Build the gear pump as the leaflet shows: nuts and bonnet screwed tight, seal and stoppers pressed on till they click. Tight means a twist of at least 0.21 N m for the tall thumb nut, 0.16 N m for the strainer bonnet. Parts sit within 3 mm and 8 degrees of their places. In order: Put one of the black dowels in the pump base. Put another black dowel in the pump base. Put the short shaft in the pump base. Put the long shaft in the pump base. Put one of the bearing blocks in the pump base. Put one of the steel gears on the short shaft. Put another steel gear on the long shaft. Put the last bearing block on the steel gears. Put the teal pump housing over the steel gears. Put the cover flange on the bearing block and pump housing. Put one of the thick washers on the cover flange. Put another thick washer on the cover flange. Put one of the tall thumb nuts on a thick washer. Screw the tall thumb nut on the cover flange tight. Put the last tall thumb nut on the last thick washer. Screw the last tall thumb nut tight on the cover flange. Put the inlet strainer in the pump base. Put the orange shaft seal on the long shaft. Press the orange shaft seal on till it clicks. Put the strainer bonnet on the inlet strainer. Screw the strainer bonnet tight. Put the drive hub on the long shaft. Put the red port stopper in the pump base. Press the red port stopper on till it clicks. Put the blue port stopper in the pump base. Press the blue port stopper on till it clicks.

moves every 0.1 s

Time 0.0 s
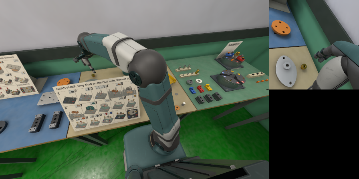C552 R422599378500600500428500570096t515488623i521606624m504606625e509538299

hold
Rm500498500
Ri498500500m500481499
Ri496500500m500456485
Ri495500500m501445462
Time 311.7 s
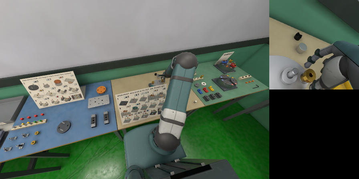C553 R578678423499600500530500595007t498530625i532561625m507545569e556561337

Rt508511499i495489497
Rt510512499i493488497
R500500500t510507500i494492498
Ri495493498
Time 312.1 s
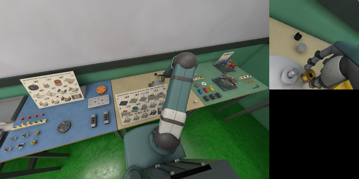C552 R578678423499600500530500595001t502535625i529558625m507545569e556561337

hold
Ri496493497
Rt509506499
hold
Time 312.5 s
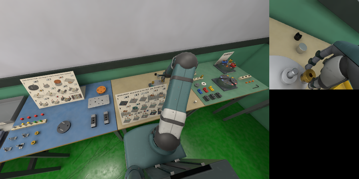C552 R578678423499600500530500595004t502533625i528559625m507545569e556561337

Ri496492497
hold
Ri496492497
Rt505509498i497492497
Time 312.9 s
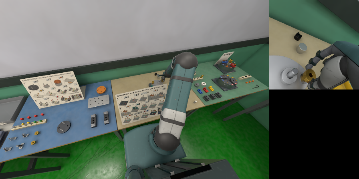C553 R578678423499600500530500595006t503531625i526560625m507545569e556561337

Rt501503499i501498498
Rt497498500i504503500
Rt498496500i503504500
Rt502494500i498506500
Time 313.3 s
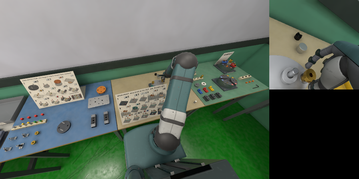C552 R578678422499600500530500595010t501529625i529563625m507545569e556561337

Rt508493500i491506500
Rt512494500i487505500
R500500500t499500500i501500500
Rt501501500i500501500m500499502
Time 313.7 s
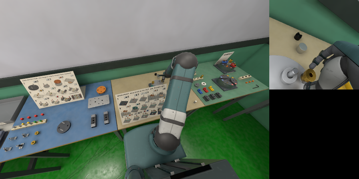C553 R578678423499600500530500595017t507524625i522568625m507545569e556561337

Rt506500500i497502501m500499505
hold
hold
R500501499i497500499
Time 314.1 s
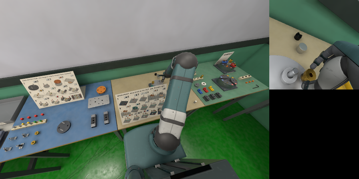C553 R578678422499600500530500595018t515524625i517571626m507544574e556561337

R500502498500499499500
hold
hold
Rt500504499i500499500
Rt500506499i500496500
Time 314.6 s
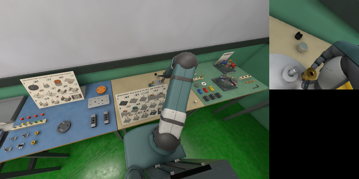C553 R578679422500600500529500596016t515525624i515570625m507544574e556561337

Rt500505500
Rt500503500i500496500
hold
Rt500508498i501492498m500500498
Rt501513496i502486496m500500497
Rt501514496i502486496m500500497
Rt501515496i502485496m500500497
Rm500500497
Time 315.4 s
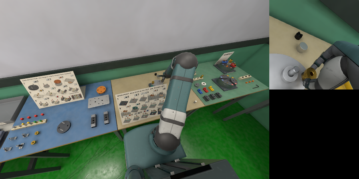C553 R578679422500600500529500596011t515529624i515567625m507544570e556561337

Rm500500497
Rm500500497
hold
Rt502514496m500500497
hold
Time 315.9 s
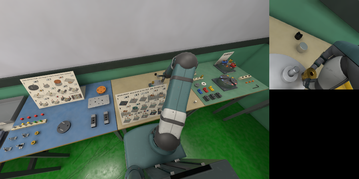C553 R578679422500600500529500596011t515529624i515567625m507544566e556561337

Rm500500497
hold
hold
Rm500501499
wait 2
Rt501513497i501488497m500500501
Rt500499500i500501500m500499502
Rt499495500i501505500m500499503
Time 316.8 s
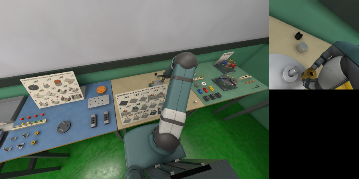C553 R578679422500600500529500596012t515529624i515567625m507545564e556561337

Rt495496500i506504500m500500503
Rt488500500i511499500m500500503
Rt485506500i515494500
Rt487508500i512492500m500500502
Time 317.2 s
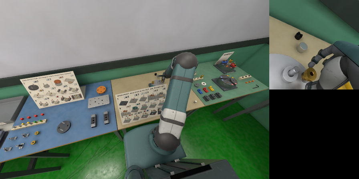C553 R578679422500600500529500596014t504527624i526568625m507544567e556561337

Rt496510500i504491499
Rt507513499i496488497
Rt513516497i492484495m500500501
Rt514510499i493488497
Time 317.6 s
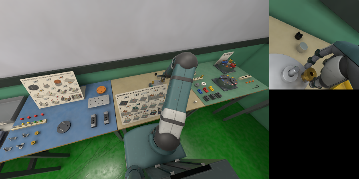C553 R578679422500600500529500596001t501536624i530560625m507544569e556561337

Rt513509499
Rt514509498i493489495
Rt514511497i493488495
Rt514512496i492488494m500500501
